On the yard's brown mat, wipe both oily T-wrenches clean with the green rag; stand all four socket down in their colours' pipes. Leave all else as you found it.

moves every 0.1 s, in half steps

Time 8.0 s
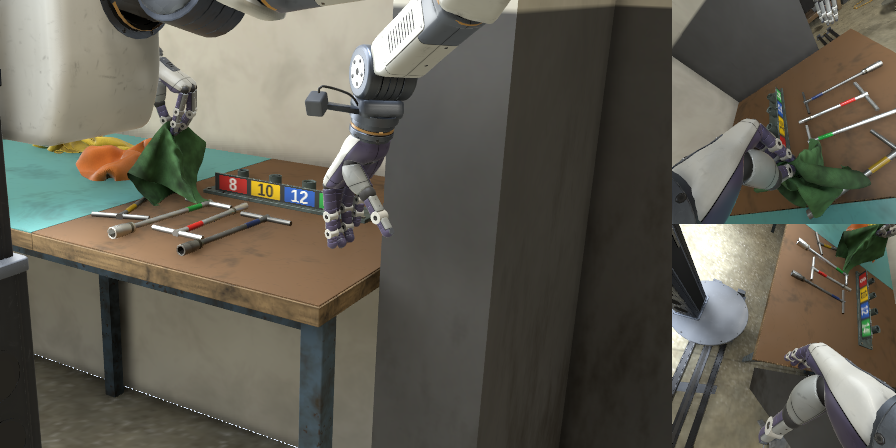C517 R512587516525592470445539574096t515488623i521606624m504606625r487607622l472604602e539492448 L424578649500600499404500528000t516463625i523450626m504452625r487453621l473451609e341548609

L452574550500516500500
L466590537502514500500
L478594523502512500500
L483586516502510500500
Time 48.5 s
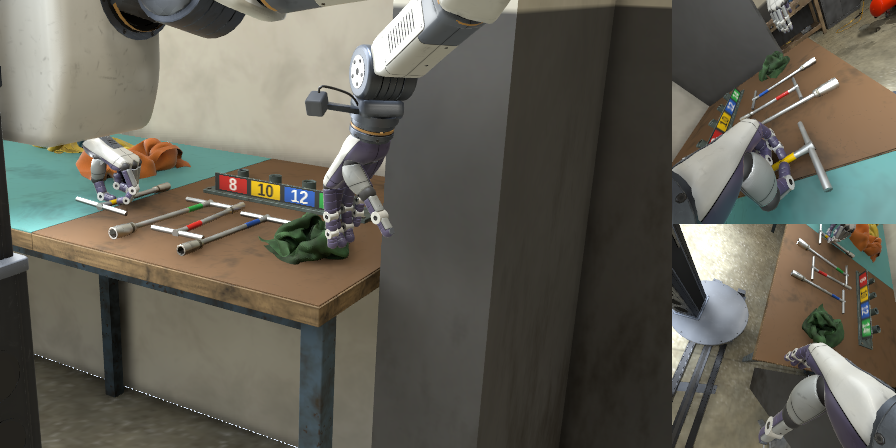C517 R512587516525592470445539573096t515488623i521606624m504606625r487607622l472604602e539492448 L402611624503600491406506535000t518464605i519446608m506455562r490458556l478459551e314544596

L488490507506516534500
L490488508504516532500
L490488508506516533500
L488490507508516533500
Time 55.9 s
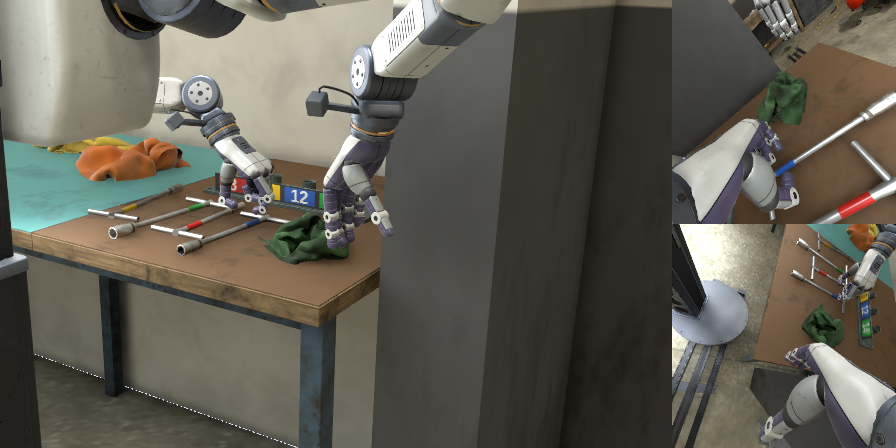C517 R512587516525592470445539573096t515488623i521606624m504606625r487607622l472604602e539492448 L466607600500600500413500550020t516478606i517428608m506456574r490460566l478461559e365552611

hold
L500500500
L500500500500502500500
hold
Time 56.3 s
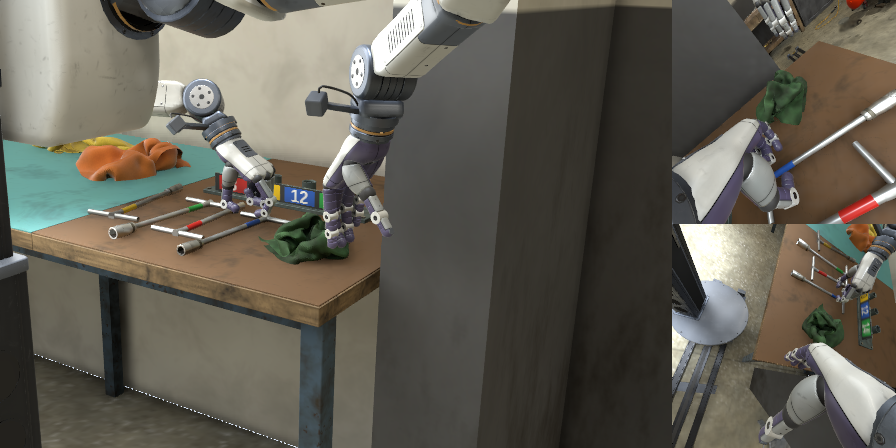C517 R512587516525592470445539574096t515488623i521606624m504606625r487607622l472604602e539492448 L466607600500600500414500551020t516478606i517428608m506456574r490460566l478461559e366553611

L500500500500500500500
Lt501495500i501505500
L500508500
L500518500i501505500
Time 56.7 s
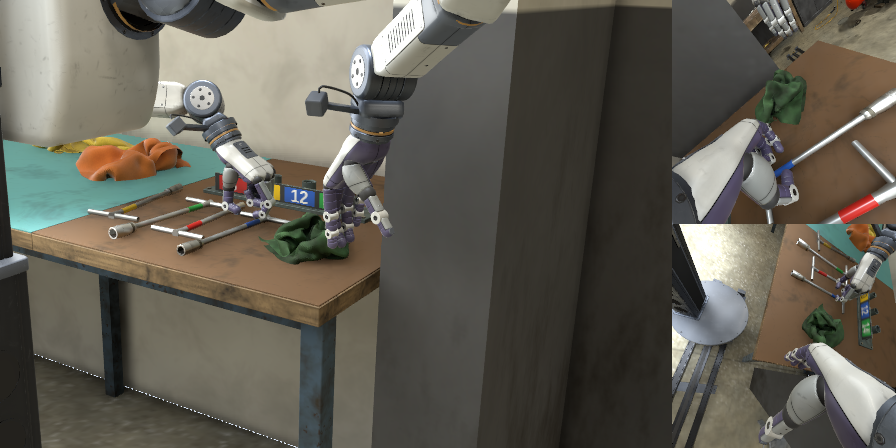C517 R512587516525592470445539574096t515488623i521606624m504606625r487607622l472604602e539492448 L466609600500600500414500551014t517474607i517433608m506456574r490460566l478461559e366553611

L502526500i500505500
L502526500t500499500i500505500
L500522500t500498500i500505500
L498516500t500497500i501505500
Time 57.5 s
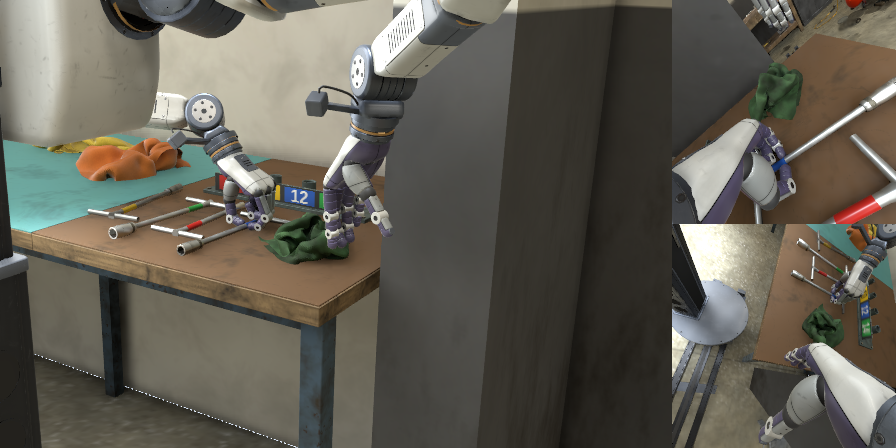C517 R512587516525592470445539574096t515488623i521606624m504606625r487607622l472604602e539492448 L467614600501600500414501551002t517467607i518443608m506456574r490460566l478461559e366555609

Lt500497500i500503500
Lt500501499i500501499
Lt501494496i501507496m500500499r500500498l501500499
Lt502487492i503513491m500500497r500500497l501500497
Lt503482490i504516489
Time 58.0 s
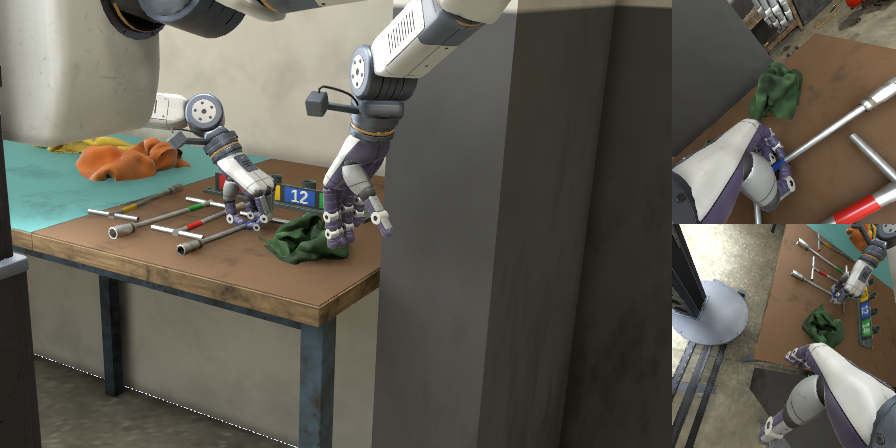C517 R512587516525592470445539574096t515488623i521606624m504606625r487607622l472604602e539492448 L466614600500600500414500551000t517465606i519446607m506456573r490460565l479461559e366555609

Lm500500497r500500497l501500497
Lt502483491i504517490m500500497r500500497
L498498500498500493500m500500497l501499498
L498496500493500486500m500500497r500500497l500500498
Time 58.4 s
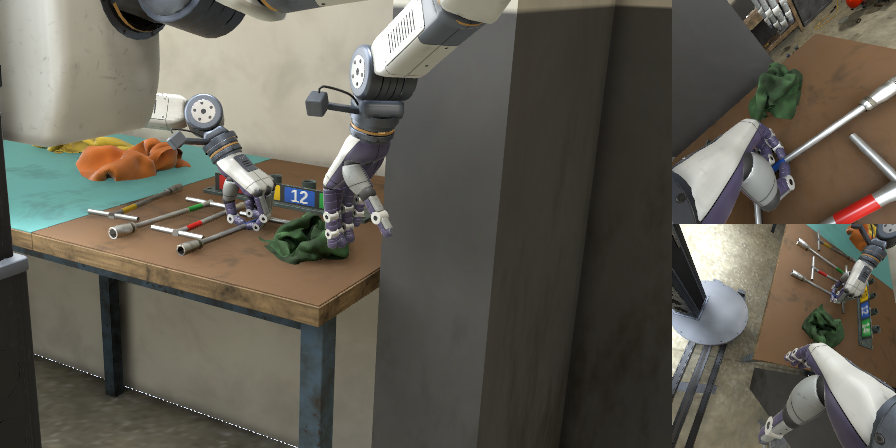C517 R512587516525592470445539574096t515488623i521606624m504606625r487607622l472604602e539492448 L466614600502600499414502551000t518464605i519446607m507456569r490460561l479461555e365556609

L498494500489500477500t502483490i504517488m500500497l500500498
L500492500487500470500
L500490500486500467500m500500497r500499497l500499498
L498492501484502465500
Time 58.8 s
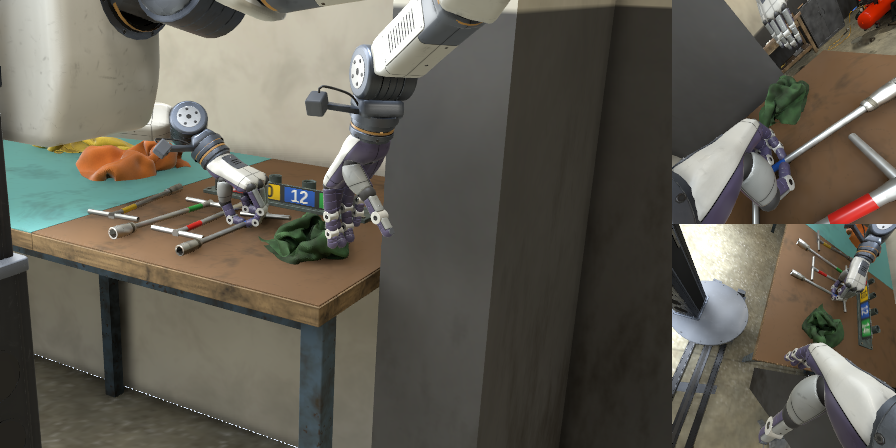C517 R512587516525592470445539574096t515488623i521606624m504606625r487607622l472604602e539492448 L467612600522597490416524549000t517464606i519446608m507456565r490460559l479461553e358560605

L498492501484502465500
L497494503487500470500m500499498r500499499l500499499
L495494503494498482500
L495496503502496499500e489494503
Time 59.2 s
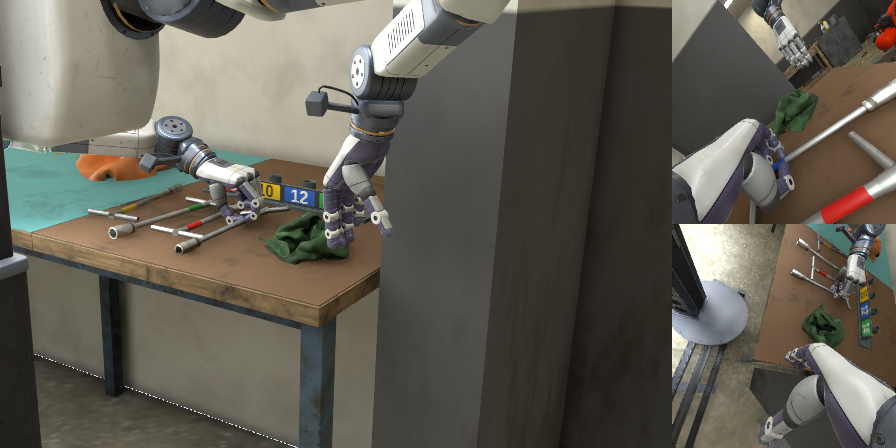C517 R512587516525592470445539574096t515488623i521606624m504606625r487607622l472604602e539492448 L467611600541589482424544547000t517464605i519446608m507456563r490459557l478459551e353566599

L495498503510494517500i504517487r499499499l500499500e494472525
L495498503514492526500
L493498502517490531500
L493498502516490533500
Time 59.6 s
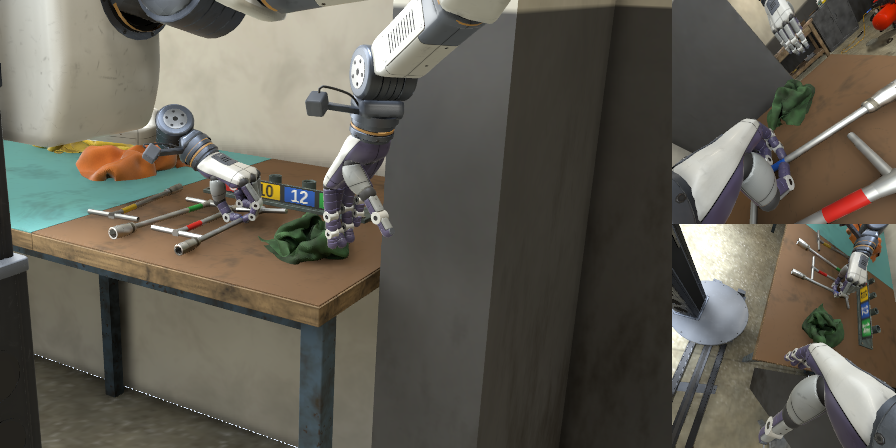C517 R512587516525592470445539573096t515488623i521606624m504606625r487607622l472604602e539492448 L465611601527596493415527545000t517464605i519446608m507455562r490458556l478458551e353559605

L493496502517490531500
L493494502519490530500
L494492500519490530500e529472522
L496488501521490530500
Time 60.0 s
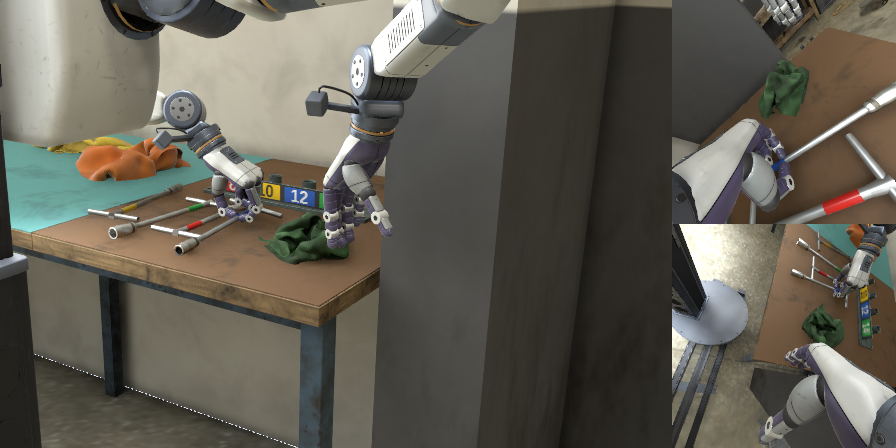C517 R512587516525592470445539573096t515488623i521606624m504606625r487607622l472604602e539492448 L463610602504600507409501540000t517464605i519446608m507455562r490458556l478458551e359553610

L496488501521490530500
L494488499519490530500
L494490500519490530500t503484492r500499500
L496490501519490532500
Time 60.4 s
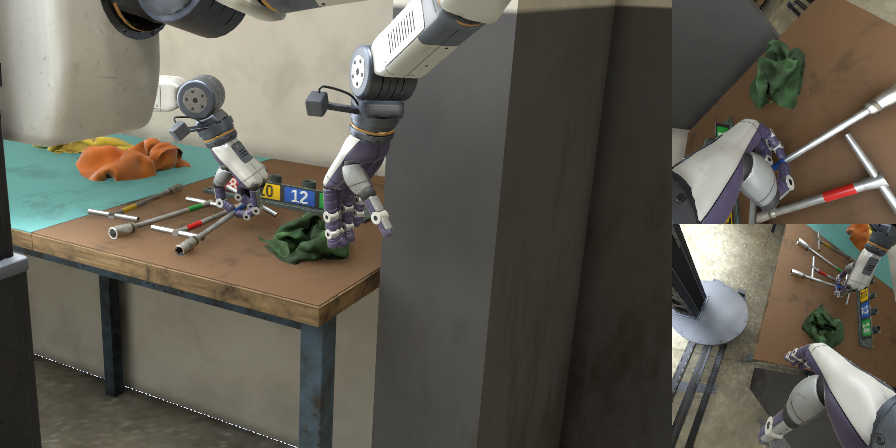C517 R512587516525592470445539573096t515488623i521606624m504606625r487607622l472604602e539492448 L461608603481596522408475531000t517464605i519446608m507455562r490458556l478458551e367550613

L496492499517488531500
L496492499517488531500
L496492499517490531500
L496492499514490533500
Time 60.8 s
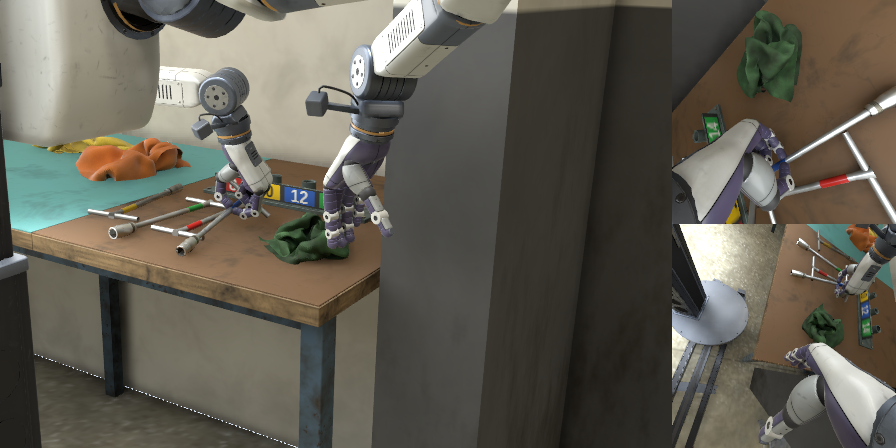C517 R512587516525592470445539573096t515488623i521606624m504606625r487607622l472604602e539492448 L459606603458585531415451519000t517464606i519446608m507455562r490457556l478458551e380547613

L496494499514488533500
L498496500514488533500
L498496500514490533500
L498496500512490534500
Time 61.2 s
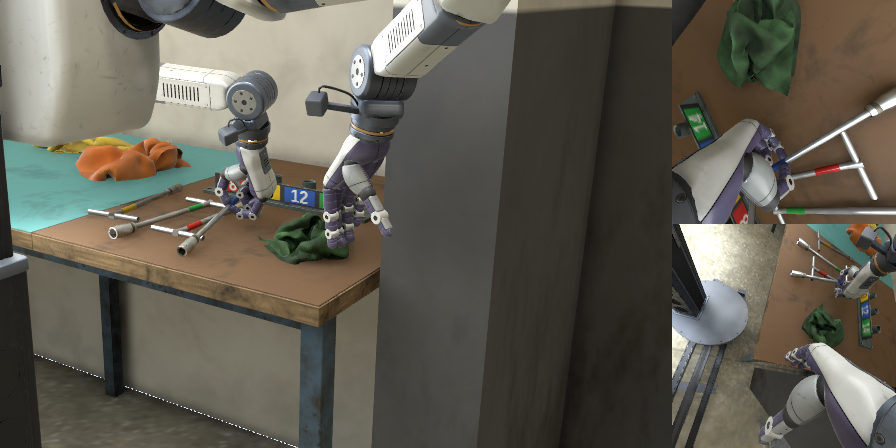C517 R512587516525592470445539573096t515488623i521606624m504606625r487607622l472604602e539492448 L457605603436569534429430506000t517464606i519446608m507455562r490457556l478458551e393545611

L500498500512490534500
L500500498512490534500
L500500498511490532500
L500500498507492529500
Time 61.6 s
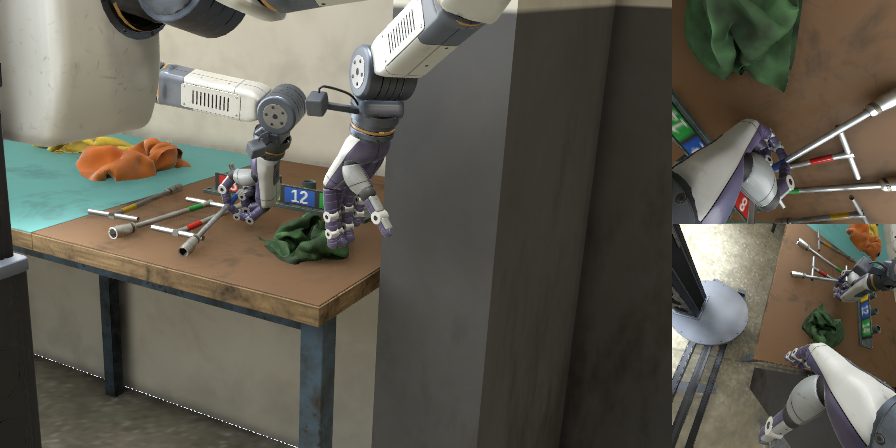C517 R512587516525592470445539573096t515488623i521606624m504606625r487607622l472604602e539492448 L456604603420550534446416496000t517464606i519446608m507455562r490457556l478458551e406544605

L504502499503498521500
L509506498498504514500
hold
L502506500
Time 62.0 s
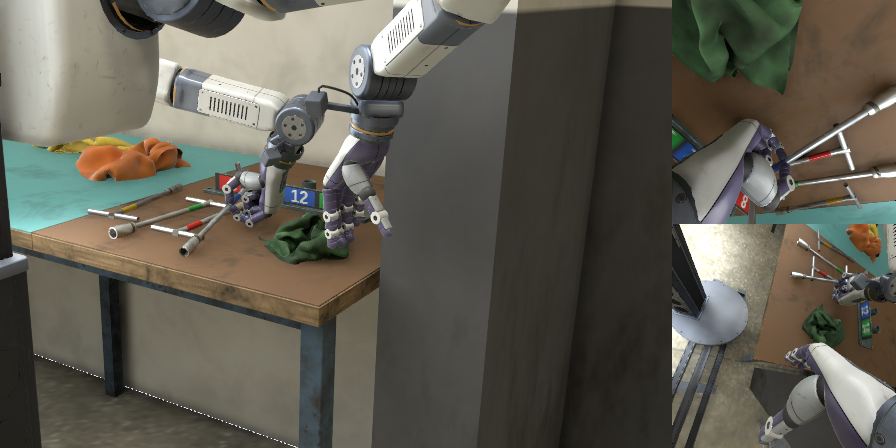C517 R512587516525592470445539574096t515488623i521606624m504606625r487607622l472604602e539492448 L457603603414537534458409494000t518464606i519447608m507455562r490457556l478458551e412543601

hold
hold
L514506495500508500500t502484492i503515488
L525506490498516500500t502487494i503513490
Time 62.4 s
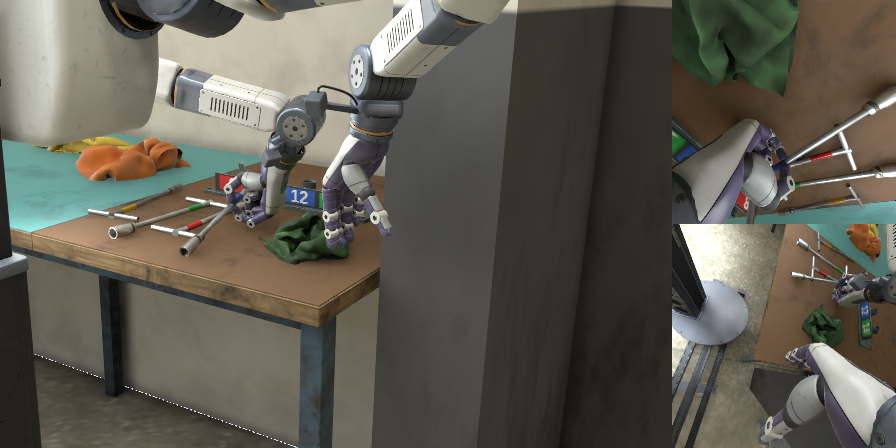C517 R512587516525592470445539574096t515488623i521606624m504606625r487607622l472604602e539492448 L459604602415537537458409496000t518465606i519448608m507455562r490457556l478458551e413543600

L530504487495518488500t502488495i503512491e506492500
L525506490491518479500t501490496i502511491e483494516
L517506492487518472500t502490496i503510491e469500525
L514506493483516469500t501491497i502510492
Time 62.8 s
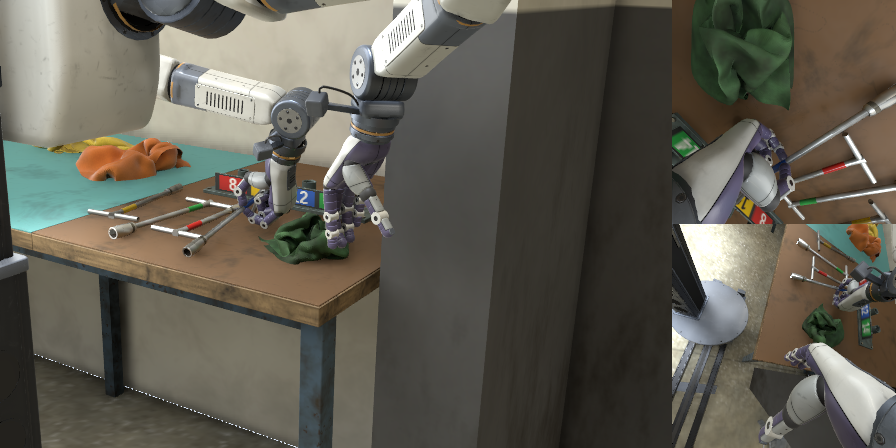C517 R512587516525592470444539574096t515488623i521606624m504606625r487607622l472604602e539492448 L464604600427552544445417508000t518465606i519447608m507455562r490457556l478458551e411542602

L512506495483516471500
L512506493483514471500t501492497i502510492
L512506493481514470500t501492497
L512506495478512472500
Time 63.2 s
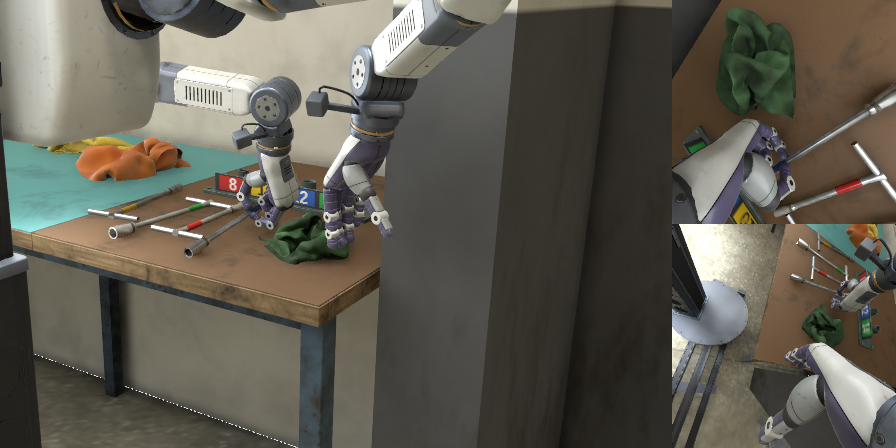C517 R512587516525592470444539574096t515488623i521606624m504606625r487607622l472604602e539492448 L468606599445572543431432525000t518465606i520447608m507455562r490457556l478458551e402544607

L512508495478512474500
L509508496478512474500
L509508496476510473500
L509510496476508473500
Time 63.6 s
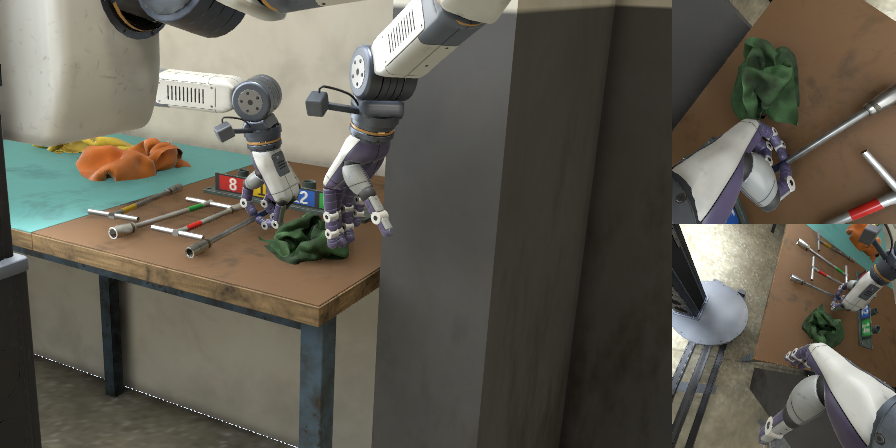C517 R512587516525592470445539574096t515488623i521606624m504606625r487607622l472604602e539492448 L470608598462586534423450539000t518465606i521447608m507455562r490457556l478458551e392547609

L507510498476506473500
L505512497475506475500
L505512497473506475500
L504514499473504475500
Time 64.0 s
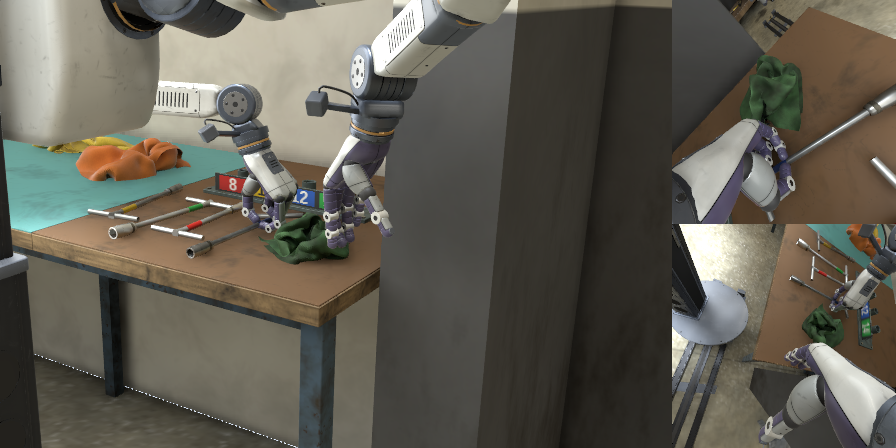C517 R512587516525592470445539574096t515488623i521606624m504606625r487607622l472604602e539492448 L473612596483597516417477551000t518465606i521447608m507455562r490457556l478458551e383552609

L502510500475500475500
L500508500477500476500
L500506500482500481500
L500506500489500487500t502493498i501510492e482508497
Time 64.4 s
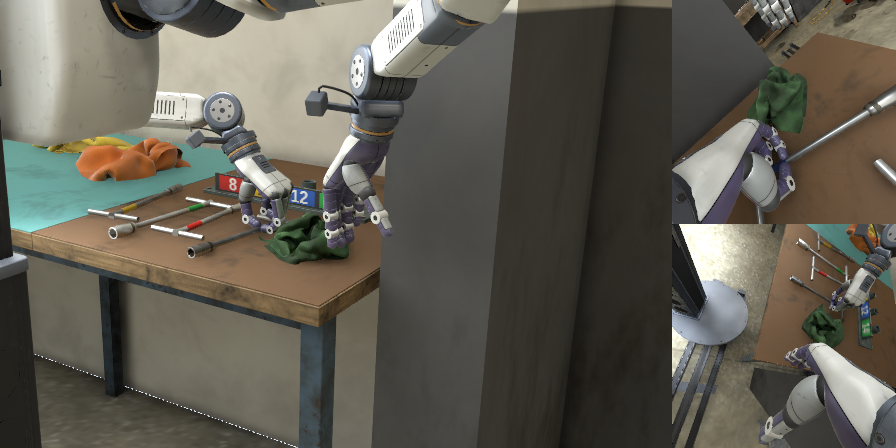C517 R512587516525592470445539574096t515488623i521606624m504606625r487607622l472604602e539492448 L474613596498600502415497552000t518465606i520447608m507455562r490457556l478458551e375557607

hold
L500502502499500498500
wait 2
Lt501497499i501505496
L500500500t500501500i500501500
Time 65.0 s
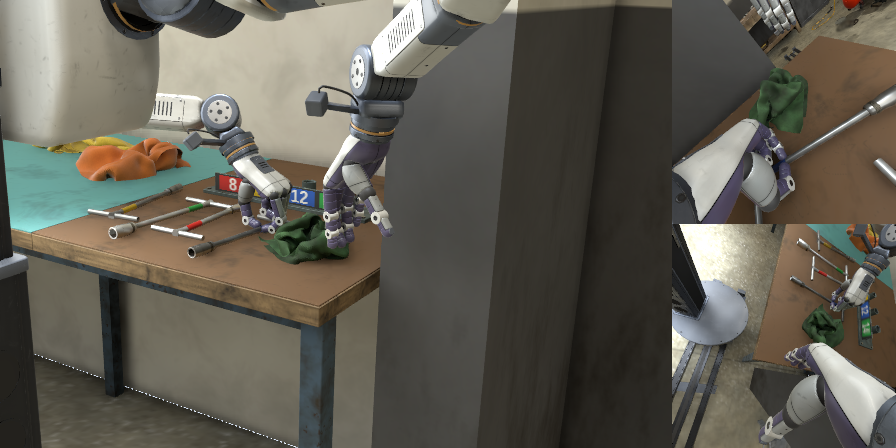C517 R512587516525592470445539574096t515488623i521606624m504606625r487607622l472604602e539492448 L474613596500600500415500552000t518465605i519446608m507455562r490457556l478458551e374557607

L500498500t500502500i500498500
L502494500t500505501i499496500
L502474500t499510500i498487499m500501503r500501502l500501501
L503452497500496500500t499512500i498483499m500501507r500500504l500500503
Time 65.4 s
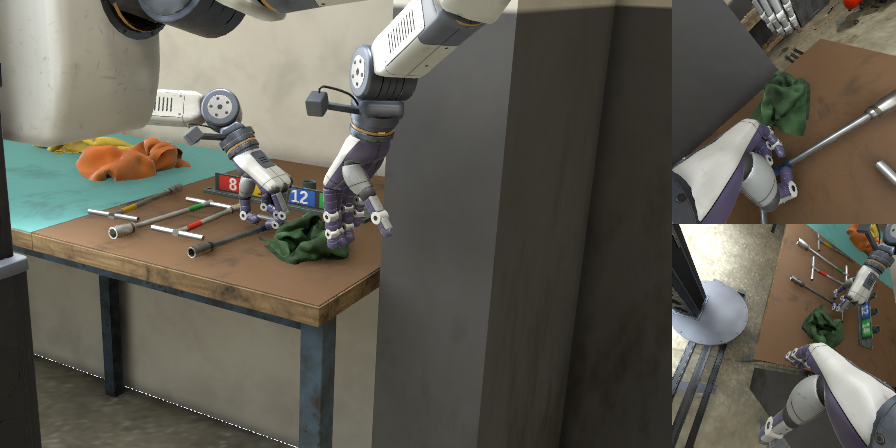C517 R512587516525592470445539574096t515488623i521606624m504606625r487607622l472604602e539492448 L474609596500600500415500552012t517473606i518437608m507456564r490458557l478459552e374557608

L512436486500486500500t499507500i498488499m500501508r500501504l500501504
L523434475500476500500i499495500m500500506r500503504l501503504
L531442467500468500500m500500505r500503504l501502505
L534458463500464500500r500502504
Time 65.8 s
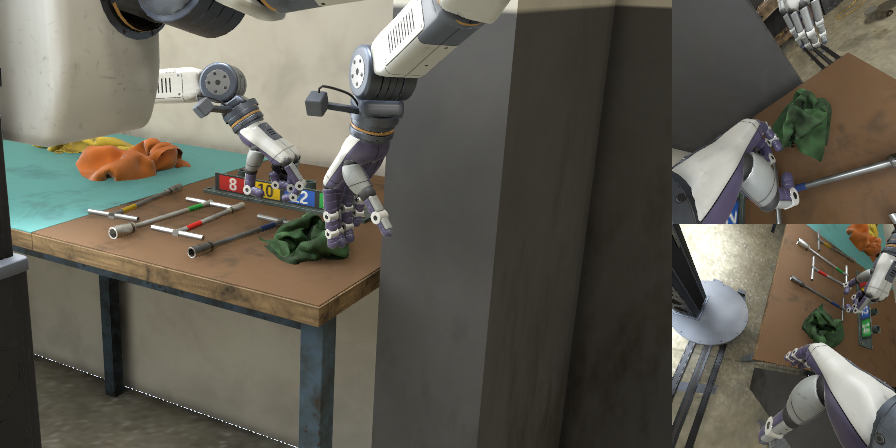C517 R512587516525592470445539574096t515488623i521606624m504606625r487607622l472604602e539492448 L479597590500600500406500535020t516478606i517428608m507457573r490461563l478461557e376554610

L537464462500464500500r500500502
L537464462500462500500r500500502l500500501
L537466462500462500500r500499501
L535472461500462500500r500499501
